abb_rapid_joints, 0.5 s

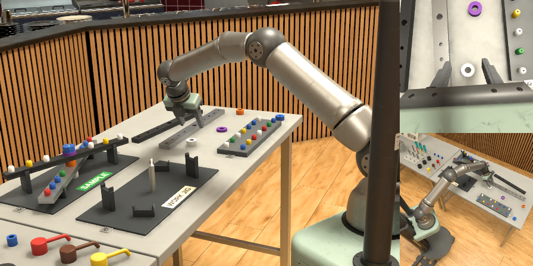R joints -12 50 1 63 -36 62 -90, 743 34 877, 25 -46 -85, -88 -47 0, 58. Torso joints 409. Base. Camera -646 965 1422, 78 -54 -33, -58 -81 -4
MoveAbsJ [-11.5,50.1,1.0,63.0,-35.7,62.3,-90.0], vmax, fine, tool0;
g_MoveTo 58.3;
Set_torso [408.7];
Set_base [0.0,0.0,0.0];

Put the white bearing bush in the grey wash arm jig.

MoveAbsJ [-12.4,51.1,0.6,64.6,-36.3,60.5,-87.9], vmax, fine, tool0;
Set_base [-0.2,-0.1,0.0];
